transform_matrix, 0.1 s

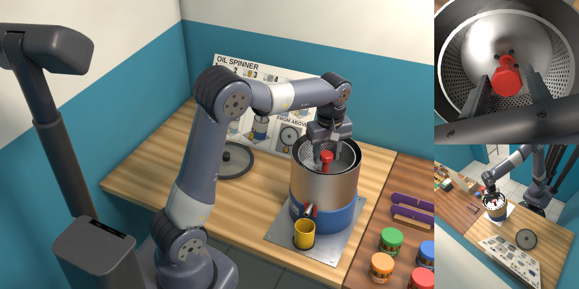R 478 -213 221, 1 0 -100, -68 73 0, 46. Base. Camera -459 -487 1065, 64 43 -63, 51 -86 -7
matrix: -0.734 -0.679 0.006 0.478 -0.679 0.734 -0.001 -0.213 -0.003 -0.005 -1.000 0.221; gripper: 0.046
base: 0.000 0.000 0.000

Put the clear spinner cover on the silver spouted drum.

matrix: -0.734 -0.679 0.006 0.478 -0.679 0.734 -0.002 -0.213 -0.004 -0.006 -1.000 0.229
